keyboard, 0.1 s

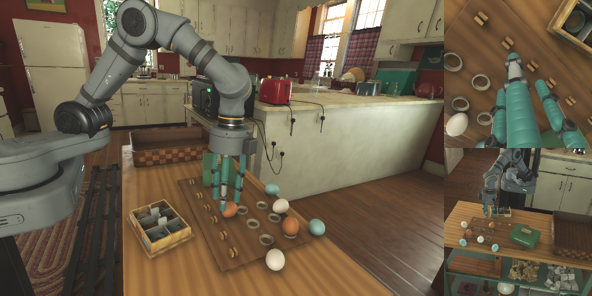R 21 333 503, -2 100 -6, -94 -4 -34, 52. Base. Camera 434, 1 35 94, 100 -4 0

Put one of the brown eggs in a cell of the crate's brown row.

> d24 r1 s2 q2
